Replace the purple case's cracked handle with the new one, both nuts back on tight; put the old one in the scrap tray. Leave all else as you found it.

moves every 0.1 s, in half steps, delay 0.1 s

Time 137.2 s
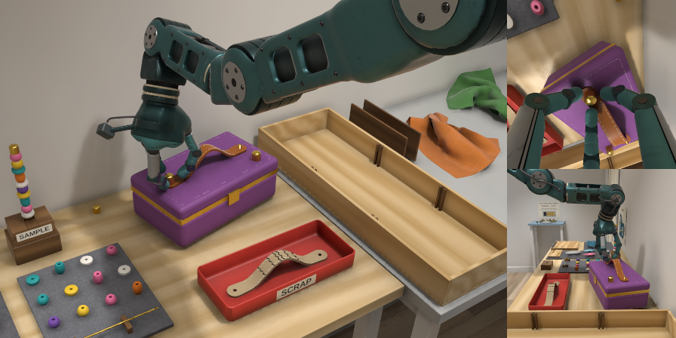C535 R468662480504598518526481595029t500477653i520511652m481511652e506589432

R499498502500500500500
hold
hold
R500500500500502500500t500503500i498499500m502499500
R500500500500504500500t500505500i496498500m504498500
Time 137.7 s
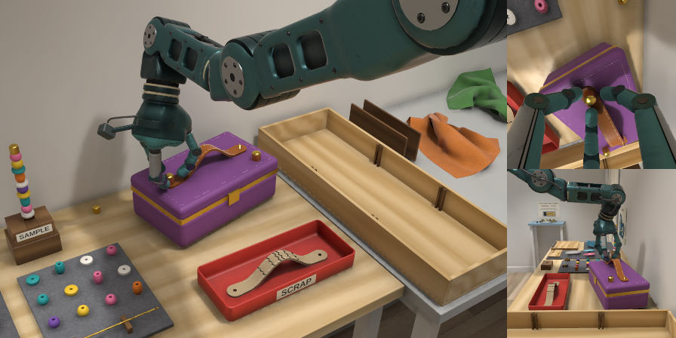C535 R468661481505598518525481595028t500478653i519511652m481511652e505588433

R500500500500506500500t500505500i496497500m504498500
R500500500500506500500t500505500i496497500m504498500
R500500500500508500500t500504498i496497498m504498498
R500500500500516500500t500512493i485492491m515492491
R499500502500548500500t500520489i477487484m523487484
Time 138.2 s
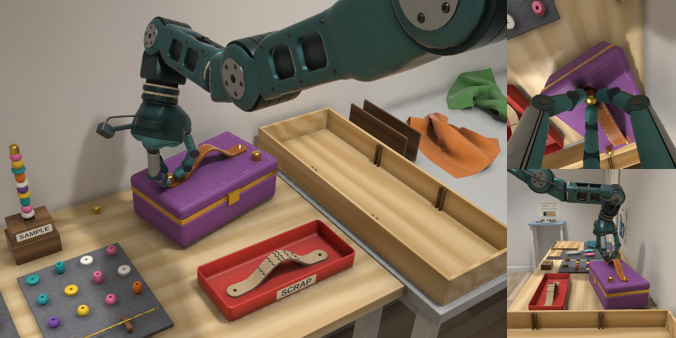C535 R468661480506598517533482593012t500485651i512507650m488507650e506589432

R498500504502582501500t500522487i476486482m525486482
R498504504500600500500i480489486m521488485
R498504504500604500500i479488484m522487483
R500506504500606500500t500515491i480489485m522487483
R501506503500606500500i480488484m523487482
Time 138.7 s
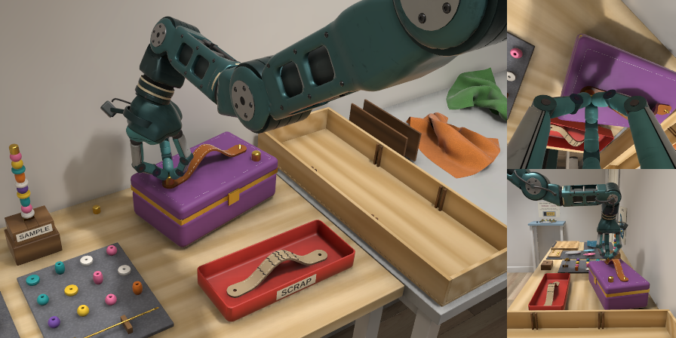C535 R468661481518598508590481539004t500490648i508505648m490506650e509596428

R501506503500606500500t500516490i479488483m524486481
R501506503500600500500
R499506502500566500500
Rt500515491i480489485m523487482
Rt500510495i489493493m515491490
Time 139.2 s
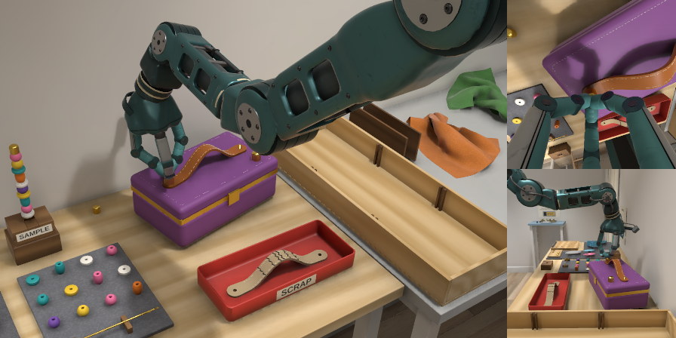C535 R468660480518598495595481475000t500492647i504502645m493504648e510600425

Rt500506497i493496496m510494493
Rt500504499i496497498m508496496
Rt500499500i500500501m503498498
Rt500492502i508505504m495503502
Rt500487504i514508506m489506504
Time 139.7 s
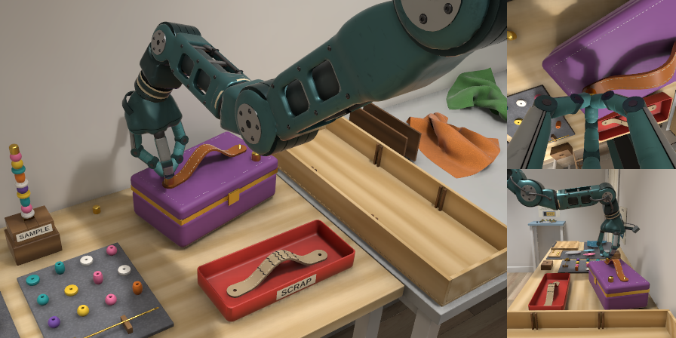C535 R468660481518598495595481475002t500489649i506503647m492505648e510600424

Ri515508506m488507504
R502506501500500500500i511506504
Ri504502501m497502501
R501496498t500499500
R499494497500492500500
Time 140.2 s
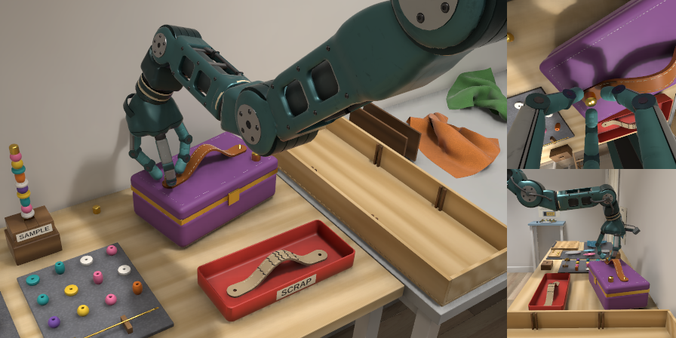C535 R468661481518598495595481475028t500478652i520511653m480511652e511600424

R499490497500454500500
R501482498499410502500
R504468502495390513500
R506456506487388523500
R513456509486388525500
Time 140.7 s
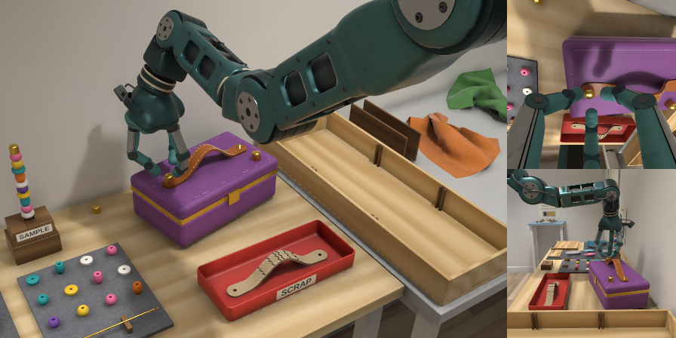C535 R468656481513599503593487535028t500478652i520511652m481511652e511598427

R520462513489386519500
R522478521502386513500
R521490532518386505500
R522498542529386502500
R523498549532386500500
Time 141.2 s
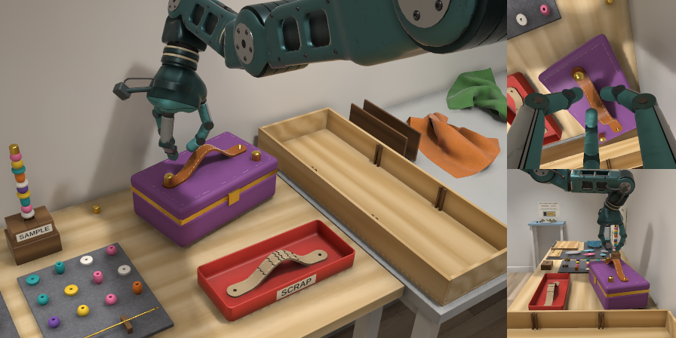C535 R474650488495599513510488599028t500478652i520511652m481511652e508579441

R534500546526386494500
R547500539519384486500
R558500527507384479500
R564500517498384474500
R565498511489384474500
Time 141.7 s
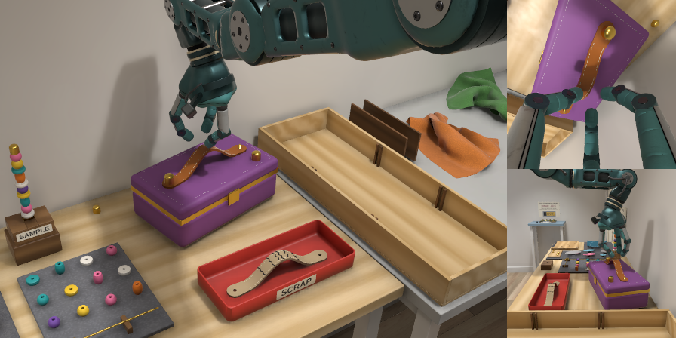C535 R486650497490598515420483557028t500478652i520511652m481511652e508578441

R564500508485384478500
R559500510484384480500
R555502512486384483500
R545500513494388490500
R539502512502394496500
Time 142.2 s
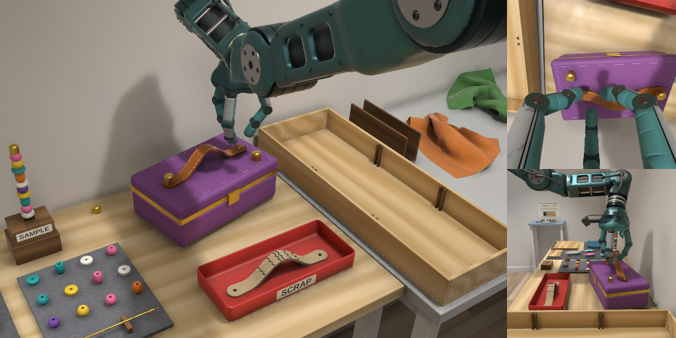C535 R500650500499600497405499470028t500478652i520511652m481511652e512587438

R533500511506392501500
R530500512505386503500
R523500508504382502500
R515500506500384500500
R509500505501414498500
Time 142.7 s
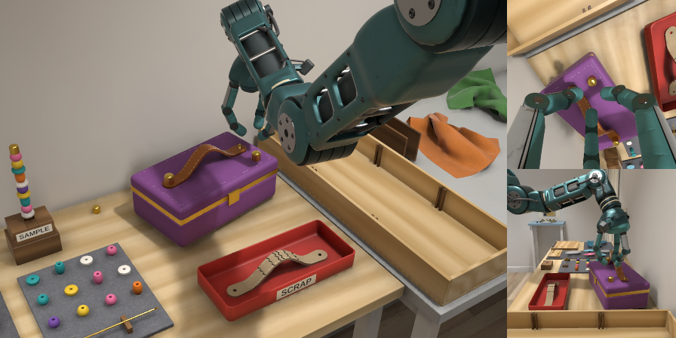C535 R507650502499600500474500404028t500478652i520511652m481511652e524605425

hold
R500500500500490500500
hold
hold
hold
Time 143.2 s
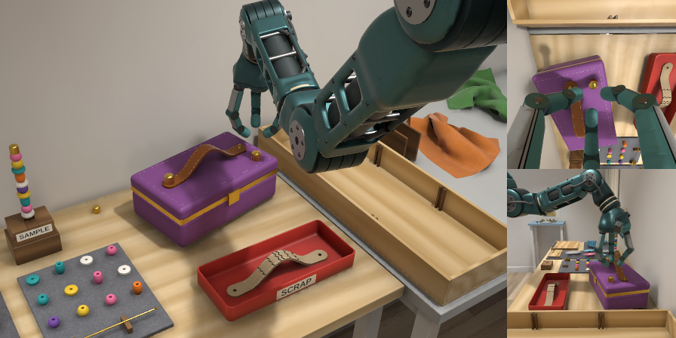C535 R508650503500600500502500400028t500478652i520511652m481511652e528607424

hold
R500498500e499508502
Re500516504
Re499524506
R500498500e498526508
Re497530510
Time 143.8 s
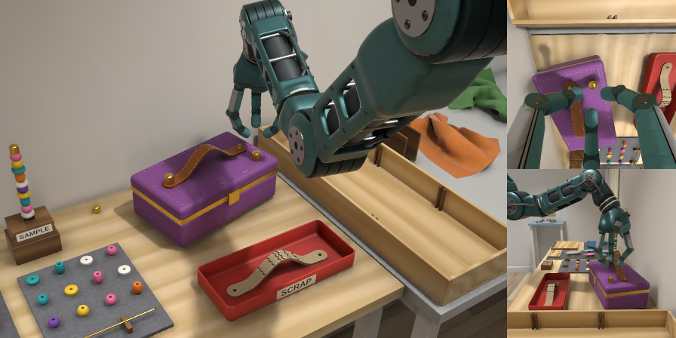C535 R508650503500600500501500400028t500478652i520511652m481511652e527612425

Re496530511
R500500500e496528511
Re497524510
Re498520508
R500500500
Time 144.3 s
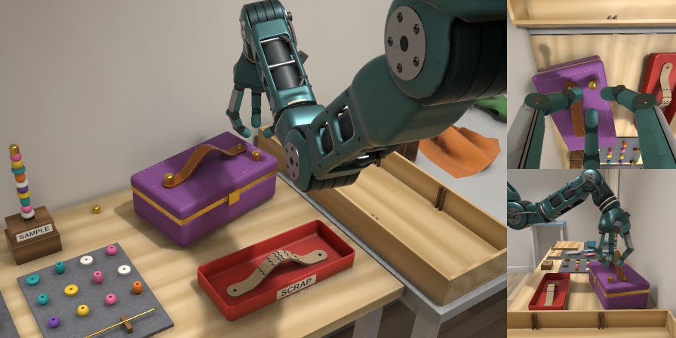C535 R508650503500600500501500400028t500478652i520511652m481511652e527618427

Re498508504
hold
hold
hold
hold
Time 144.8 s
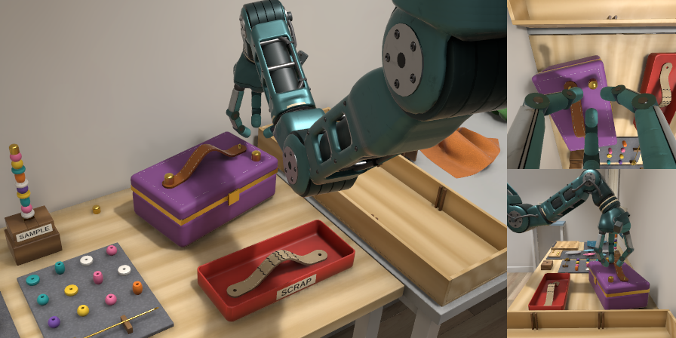C535 R508650503500600500501500400028t500478652i520511652m481511652e526620428

R501522498
R500542496
R501554494500502500500
R500550496
R501542498
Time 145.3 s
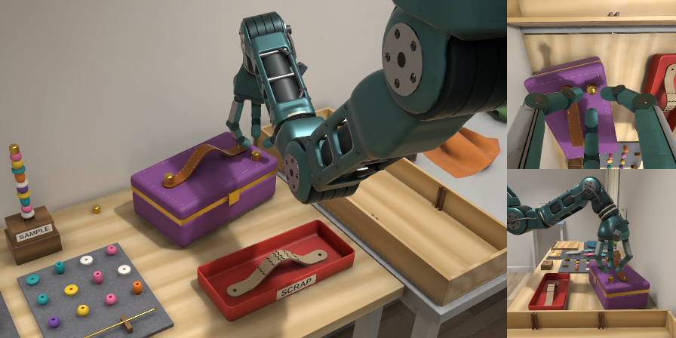C535 R508658502500600500501500400028t500478652i520511652m481511652e527622425

R500530500
R500516500
R500506500
hold
hold
